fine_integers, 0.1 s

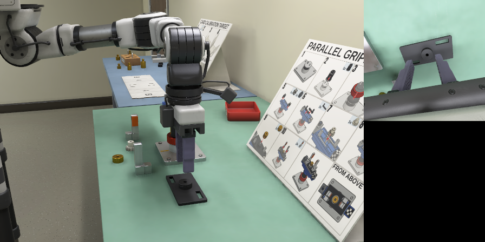R 475 -530 60, 0 0 -100, -20 -98 0, 43. Base. Camera 178 -1156 367, 40 86 -31, 90 -43 -2
47525,-53019,5978,-31232,3136,81,4280,0,0,0

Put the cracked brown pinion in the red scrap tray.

48046,-51583,10978,-31217,3133,91,3180,11,0,2
